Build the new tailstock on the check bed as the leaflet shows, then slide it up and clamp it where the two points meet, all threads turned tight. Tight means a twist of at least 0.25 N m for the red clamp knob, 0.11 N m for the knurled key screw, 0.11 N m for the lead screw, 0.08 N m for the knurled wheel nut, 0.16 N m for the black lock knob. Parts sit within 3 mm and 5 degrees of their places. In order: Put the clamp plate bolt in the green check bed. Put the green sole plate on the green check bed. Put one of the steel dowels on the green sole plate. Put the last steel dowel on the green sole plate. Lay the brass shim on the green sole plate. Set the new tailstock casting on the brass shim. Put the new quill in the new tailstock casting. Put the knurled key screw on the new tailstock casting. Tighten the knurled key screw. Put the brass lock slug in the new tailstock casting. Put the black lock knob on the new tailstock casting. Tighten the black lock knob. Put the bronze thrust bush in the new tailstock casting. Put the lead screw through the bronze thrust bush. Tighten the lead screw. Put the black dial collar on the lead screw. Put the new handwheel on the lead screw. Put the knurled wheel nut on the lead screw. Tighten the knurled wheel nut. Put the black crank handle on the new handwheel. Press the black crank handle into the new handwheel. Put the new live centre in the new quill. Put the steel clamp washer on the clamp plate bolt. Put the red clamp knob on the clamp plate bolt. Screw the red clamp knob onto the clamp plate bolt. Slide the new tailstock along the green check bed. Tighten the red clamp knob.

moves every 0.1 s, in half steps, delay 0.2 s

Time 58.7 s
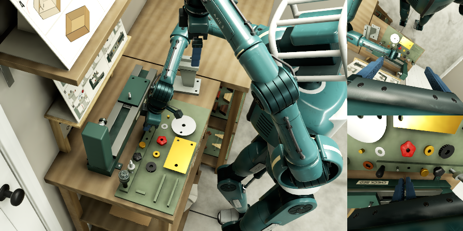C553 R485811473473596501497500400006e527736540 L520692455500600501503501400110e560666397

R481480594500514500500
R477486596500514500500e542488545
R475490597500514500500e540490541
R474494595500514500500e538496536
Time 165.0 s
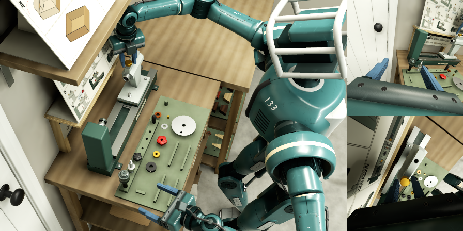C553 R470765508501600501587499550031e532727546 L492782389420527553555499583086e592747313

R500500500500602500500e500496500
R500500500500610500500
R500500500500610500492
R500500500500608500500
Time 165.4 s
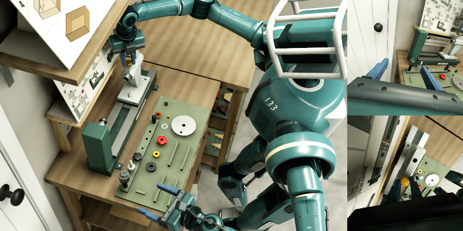C553 R470766508501600500597499525023e532727546 L492782389420527553555499583086e592747313

R500500500500608500500e500496500
R500500500500610500500
R500500500500610500500
R502500499500610500500
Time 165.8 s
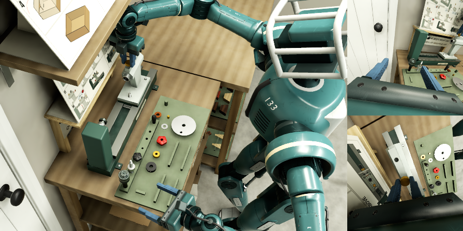C553 R470766508501600501583500445023e532727546 L492782389420527553555499583086e592747313

R502500499500610500500e503498503
R502500499500610500500
R502500499500608500500
R502500499500608500500
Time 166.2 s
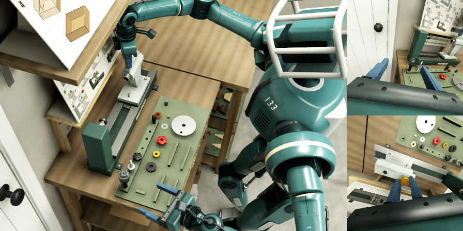C553 R470766508501600500514500401023e532727546 L492782389420527553555499583086e592747313

R502500499500610500500e500498500
R501500497500610500500
R501500497500608500500
R501500497500608500500
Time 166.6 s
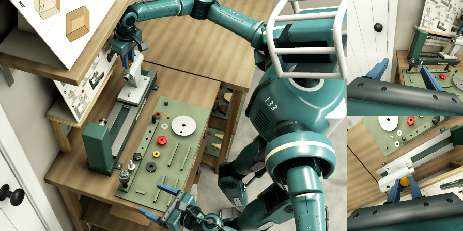C553 R470766508501600500436501423023e532728546 L492782389420527553555499583086e592747313

R501500497500610500500e500496500
R501500497500610500500
R501500497500608500500
R501500497500600500500
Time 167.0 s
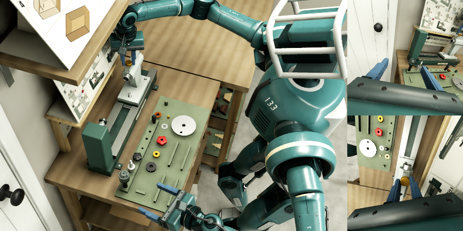C553 R470766508501600501400501496023e532728546 L492782389420527553555499583086e592747313

R499500498500564500500
hold
hold
hold
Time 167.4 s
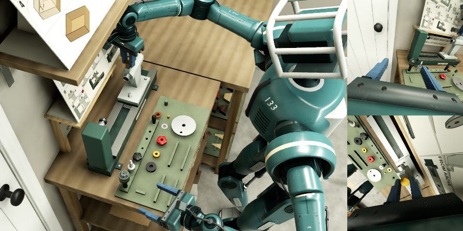C553 R470766508501600501420500560023e532728546 L492782389420527553555499583086e592747313

R499500498500454500510e500494500
R499500498500406500508
R500500500500390500500
R500502500500392500500
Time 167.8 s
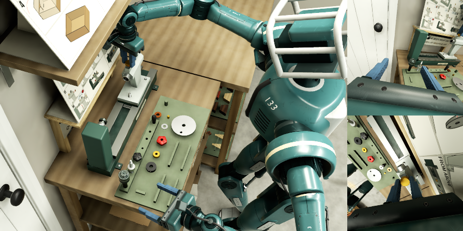C553 R470766508501600500413501550028e532728546 L492782389420527553555499583086e592747313

R500500500500392500500e500494500
R500500500500390500500
R501498502500390500500
R501500502500390500500
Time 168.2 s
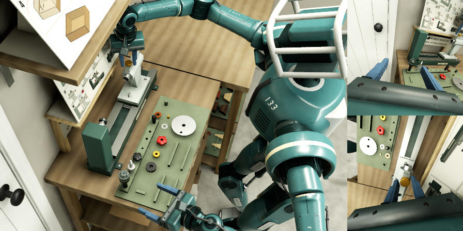C553 R470766508501600501405501469031e532728546 L492782389420527553555499583086e592747313

R500500500500392500500e500496500
R500500500502392499500
R500500500502390499500
R500502500500390500500
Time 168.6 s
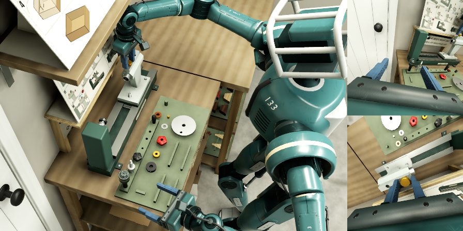C553 R470766508501600500459501409031e532728546 L492782389420527553555499583086e592747313

R500500500499392498500e503496501
R500500500500392500500
R499500498500390500500
R500500500500390500500
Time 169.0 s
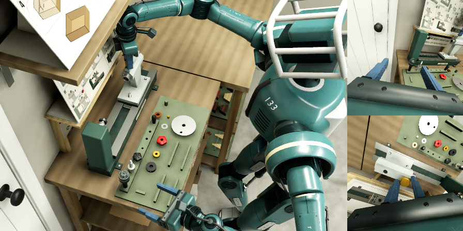C553 R470766508501600500540500409031e532727546 L492782389420527553555499583086e592747313

R500500500500390500500e500496500
R500500500500392500500
R500498500500392500500
R500500500500390500500
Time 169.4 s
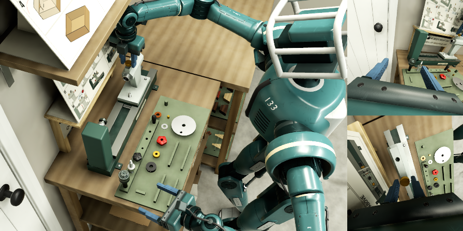C553 R470766508501600500595499469031e532727546 L492782389420527553555499583086e592747313

R500500500500390500500e500496500
R500500500500406500486
R500500500500484500500
R500502500500566500500
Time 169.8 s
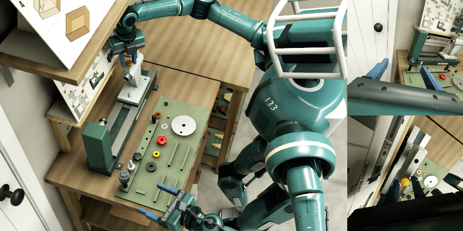C553 R470766508501600500587499550031e532727546 L492782389420527553555499583086e592747313

R498502501500602500500
R500502500500610500500e501498502
R500502500501610502492
R500502500500610500500
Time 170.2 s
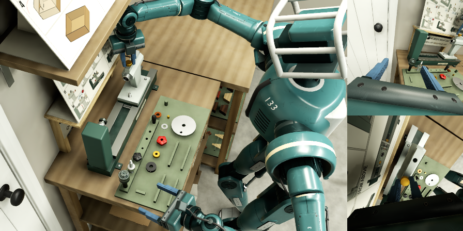C553 R470766508501600500597499525023e532728546 L492782389420527553555499583086e592747313

R501502502500610500500e500498500
R501502502500610500500
R501502502500610500500
R502502499500608500500
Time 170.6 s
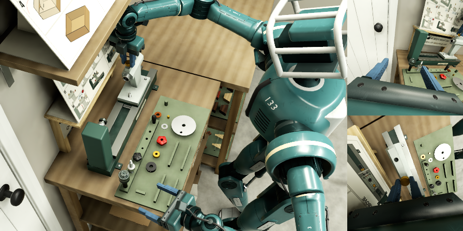C553 R470766508501600500583500444023e532727546 L492782389420526553555499583086e592747313

R502502499500608500500e501496502
R502502499500610500500
R502502499500610500500
R502502499500608500500
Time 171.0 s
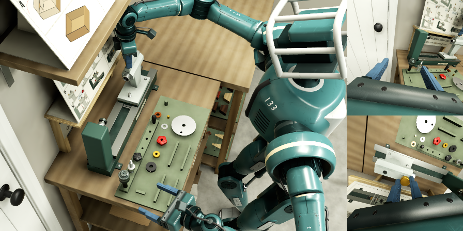C553 R470766508501600500514500401023e532727546 L492782389420527553555499583086e592747313

R502502499500608500500
R502502499500610500500e500498500
R501502497500610500500
R501502497500608500500
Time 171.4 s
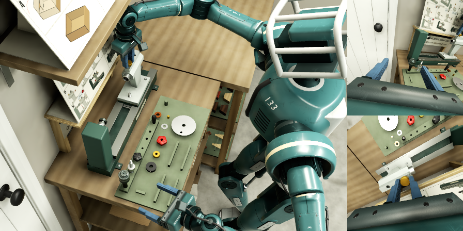C553 R470766508501600501436501423023e532728546 L492782389420527553555499583086e592747313

R501502497500608500500
R501502497500610500500e500498500
R501502497500610500500
R501502497500600500500
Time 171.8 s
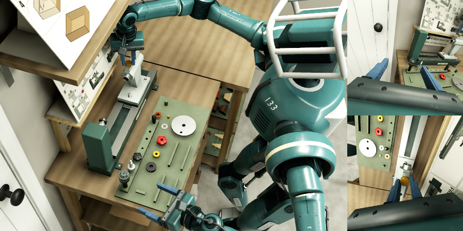C553 R470766508501600501400501496023e532728546 L492782389420527553555499583086e592747313

R499502498500562500500
R499502498500522500500
hold
hold
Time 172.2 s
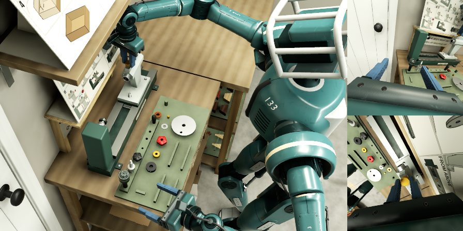C553 R470766508501600501420500560023e532728546 L492782389420527553555499583086e592747313

R499502498500454500510
R499502498500406500508e500496500
R499500498500392500500
R500498500500392500500
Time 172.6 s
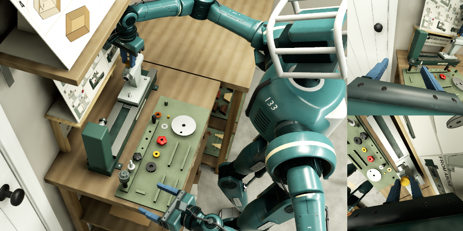C553 R470766508501600501413501550029e532728546 L492782389420527553555499583086e592747313

R500500500500390500500
R500500500500390500500e501498502
R500500500500390500500
R500500500500392500500
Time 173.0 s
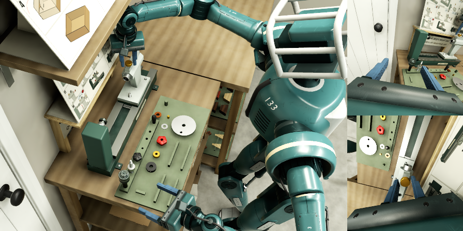C553 R470766508501600501405501469031e532728546 L492782389420527553555499583086e592747313

R500500500499392498500e499496498
R500500500502390499500
R500498500500390500500
R500500500500392500500
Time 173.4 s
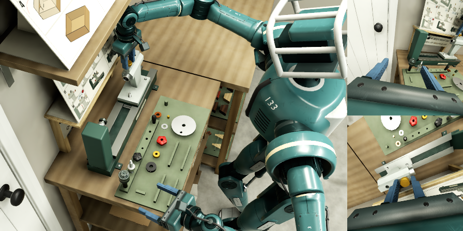C553 R470766508501600500459501409031e532728546 L492782389420527553555499583086e592747313

R500500500500392500500e500496500
R500500500500390500500
R501500502500390500500
R501502502502390499500
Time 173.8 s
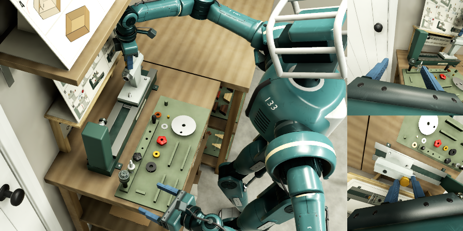C553 R470766508501600501541500409031e532728546 L492782389420527553555499583086e592747313

R500500500502392499500e499496498
R499500498500392500500
R500500500500390500500
R500500500500390500500e500496500
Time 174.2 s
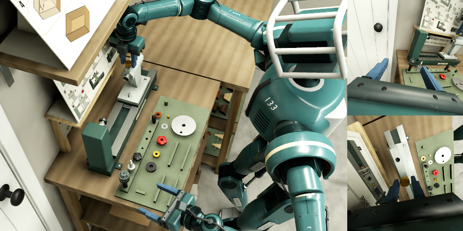C553 R470766508501600501595499469031e532728546 L492782389420527553555499583086e592747313

R500500500500390500500
R500500500500406500486
R500500500500484500500
R500500500500568500500
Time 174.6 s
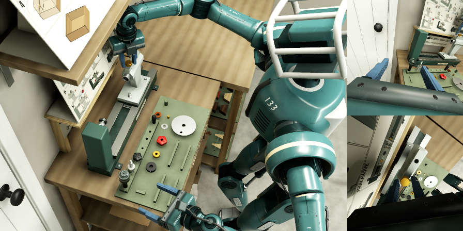C553 R470766508501600501586499550031e532727546 L492782389420527553555499583086e592747313

R498500501500604500500e500494500
R500500500500608500500
R500500500500610500492
R500500500500610500500
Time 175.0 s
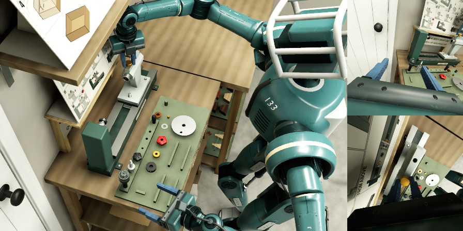C553 R470766508501600501597499525023e532727546 L492782389420527553555499583086e592747313

R501500502500608500500
R501500502500610500500e503496503
R503500501500610500500
R502500499500608500500
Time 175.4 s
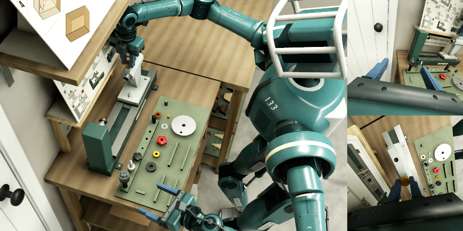C553 R470766508501600501583500445023e532728546 L492782389420527553555499583086e592747313

R502500499500608500500
R502500499500610500500e500498500
R502500499500610500500
R502500499500610500500
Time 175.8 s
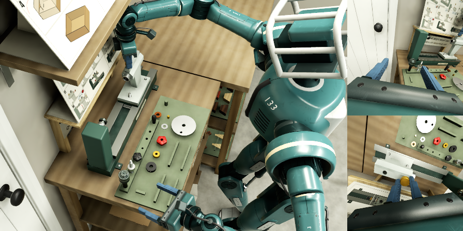C553 R470766508501600500514500401023e532728546 L492782389420527553555499583086e592747313

R502500499500608500500
R502500499500608500500e500496500
R501500497500610500500
R501500497500610500500
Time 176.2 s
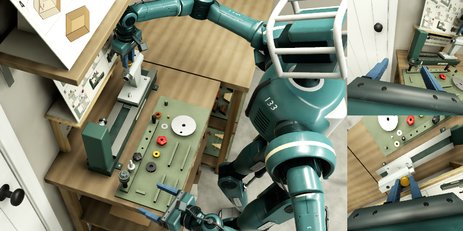C553 R470766508501600501436501423023e532728546 L492782389420527553555499583086e592747313

R501500497500608500500
R501500497500608500500e500498500
R501500497500610500500
R501500497500602500500
